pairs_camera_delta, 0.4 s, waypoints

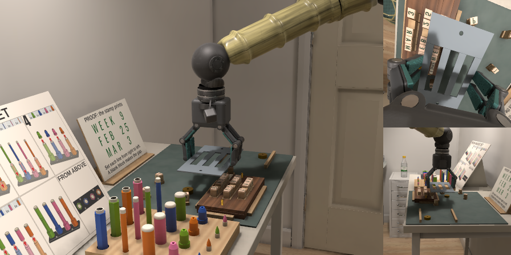R 49 74 1133, 2 96 28, -94 -8 35, 103. Camera 1236, -3 -96 -27

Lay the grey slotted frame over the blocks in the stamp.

position x=+38 y=+24 z=-66 rotation rx=-0.6 ry=+0.0 rz=-0.1 grip=-11
